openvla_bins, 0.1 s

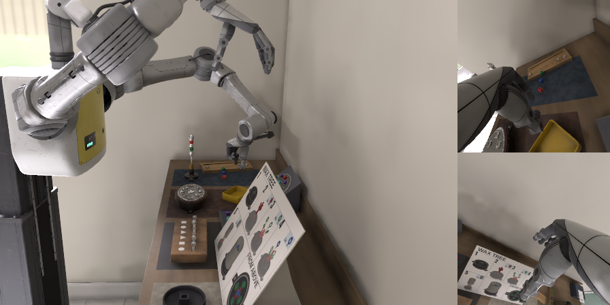R 29 -203 988, -3 95 31, 100 4 -5, 104, tips 9 -10 133, 25 112 135, 7 113 135, -11 113 131. L 36 52 1647, -5 91 41, 45 39 -80, 12, tips 16 -31 123, 18 -71 124, 7 -47 80, -11 -43 71. Base. Camera 1468, 2 -95 -31

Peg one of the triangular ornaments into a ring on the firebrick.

128 128 128 128 128 128 255 128 128 128 128 128 128 128 128 128 128 128 128 123 124 141 128 115 124 29 128 128 128 128 128 128 128 128 128 128 128 128 128 128 128
